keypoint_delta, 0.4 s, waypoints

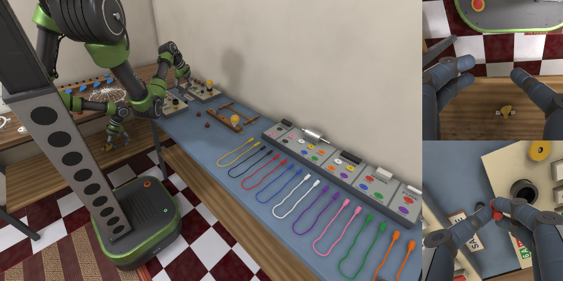R -164 516 1037, -6 100 -4, -90 -7 -42, 0, tips 0 -8 145, 12 9 146, -12 10 146. L -558 794 891, 0 100 0, -84 0 -54, 40, tips 0 29 145, 12 -28 147, -12 -28 146. Base. Camera 1413, 0 65 76, 100 0 0

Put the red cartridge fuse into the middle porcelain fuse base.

R397490551495500498504500500t500505498i500496498m500496499 L500500500496500498504500503t500500500i500500500m500500500 B500500500
